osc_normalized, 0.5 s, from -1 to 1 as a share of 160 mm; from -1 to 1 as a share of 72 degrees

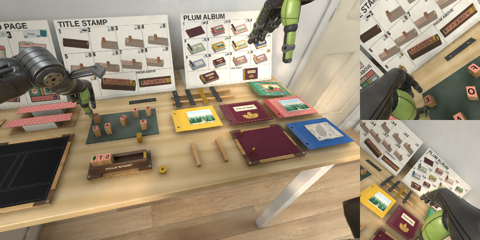R 420 -327 278, 0 0 -100, 100 0 0, 96, tips 15 -12 123, 21 106 124, 4 106 125, -13 107 122, -28 104 102. L 601 133 61, -1 0 -100, -100 8 1, 17, tips 15 -24 124, 15 -70 126, 6 -44 74, -9 -40 66, -21 -39 60. Base. Camera 102 -24 416, 70 -21 -68, -28 -96 0

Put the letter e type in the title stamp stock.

[0.000, 0.000, 0.000, 0.000, 0.000, 0.000, -1.00, 0.000, 0.000, 0.000, 0.000, 0.000, 0.000, 0.000, 0.000, 0.000, 0.000, 0.000, 0.000, 0.000, 0.000, 0.000, 0.003, 0.004, -0.033, 0.000, -0.003, -0.004, 0.66, 0.000, 0.000, 0.000, 0.000, 0.000, 0.000, 0.000, 0.000, 0.000, 0.000, 0.000, 0.000, 0.000, 0.000, 0.000, 0.000, 0.000, 0.000]
